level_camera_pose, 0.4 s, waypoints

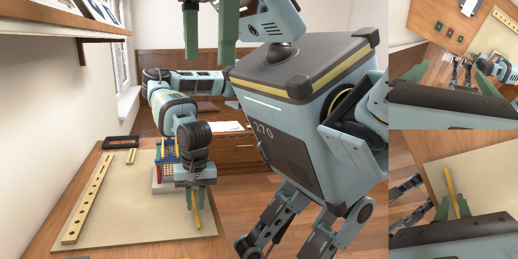R -4 434 592, 0 100 0, -99 0 -11, 23. L 17 18 376, 0 100 0, -37 0 93, 110. Base. Camera 478, -1 34 94, 100 2 0
R499609398500600500401500489023 L504505344500600500463500593110 B500500500

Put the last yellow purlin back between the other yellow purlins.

R499611398500600500401500488023
